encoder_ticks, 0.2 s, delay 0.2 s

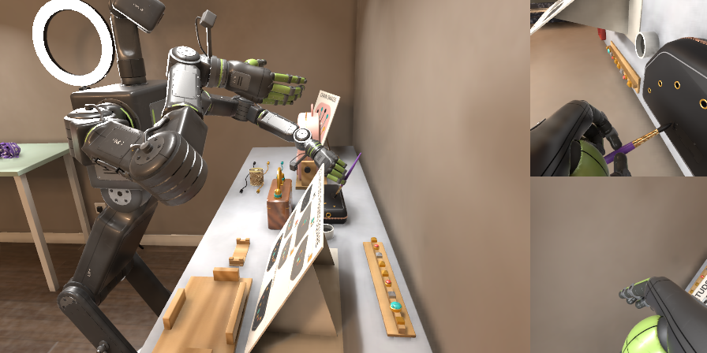R joints 86 37 -50 142 -135 88 -8, 411 -19 509, 45 89 -2, 82 -43 -38, 96, tips 15 -12 123, 21 106 124, 4 106 125, -13 107 122, -28 104 102. L joints 54 68 -76 94 129 -14 -125, 569 301 119, 82 3 -57, -6 100 -3, 0, tips 18 -35 106, 19 -54 108, 7 -45 63, -10 -43 56, -22 -42 51. Torso joints 456. Base. Camera 557 -863 577, -21 91 -35, 98 21 -5
3024,2474,1474,3663,510,3054,1955,96,15,-12,123,21,106,124,4,106,125,-13,107,122,-28,104,102,2662,2821,1187,3118,3516,1885,630,0,18,-35,106,19,-54,108,7,-45,63,-10,-43,56,-22,-42,51,456,0,0,2048

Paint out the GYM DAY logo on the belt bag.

3024,2474,1474,3663,510,3054,1955,96,15,-12,123,21,106,124,4,106,125,-13,107,122,-28,104,102,2656,2820,1193,3115,3520,1883,624,0,19,-40,104,20,-48,104,7,-45,63,-11,-42,57,-22,-42,51,456,0,0,2048
